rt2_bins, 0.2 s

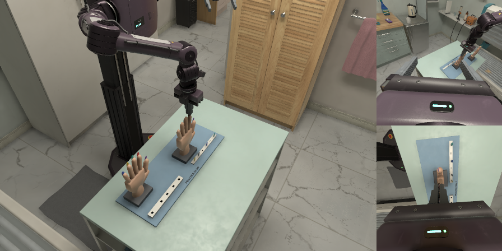R 488 -188 243, 0 5 -100, 100 -3 0, 2. L 416 218 518, 65 -65 -41, -69 -72 5, 110. Base. Camera 968 -987 1107, -36 60 -71, 86 52 0

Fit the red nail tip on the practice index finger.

0 128 128 126 128 128 128 255 128 128 128 128 128 128 0 128 128 128
